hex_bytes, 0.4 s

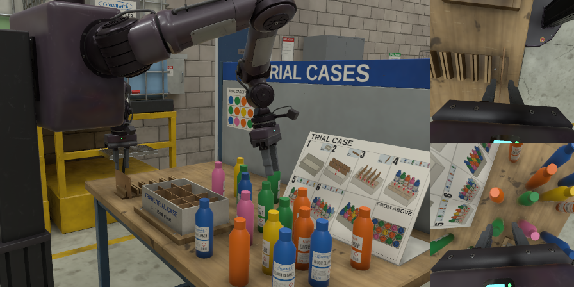R 162 273 1034, 19 98 -10, -46 0 -89, 42. L -347 353 1377, 0 100 0, -82 0 -57, 26. Base. Camera 1290, 0 19 98, 100 -1 0

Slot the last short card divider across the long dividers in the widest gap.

8008008008008008009F581A805800800800800C41800800800
